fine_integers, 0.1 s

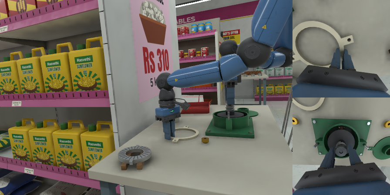R 304 -3 963, 0 0 -100, 21 -98 0, 43. L 527 186 854, 0 0 -100, 48 87 0, 12. Base. Camera 246 954 1140, 43 -89 -14, -90 -42 -9
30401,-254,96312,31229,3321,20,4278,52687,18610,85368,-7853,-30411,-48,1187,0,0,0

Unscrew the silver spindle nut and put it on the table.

30518,-241,96307,31138,-4061,12,4277,52693,18618,85244,-7851,-30407,-36,9,3,4,1
